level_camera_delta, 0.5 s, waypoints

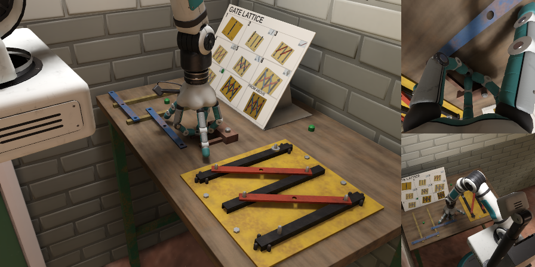R -11 500 832, 0 100 0, 87 0 49, 15, tips 0 -15 132, 109 -35 133, 9 12 132, -9 13 133, -109 -35 133. Base. Camera 512, 0 52 86, 100 0 0

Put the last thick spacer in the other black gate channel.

R516447461500500500485t500505497i491503507m497496497r503495496l510503507 B500500500
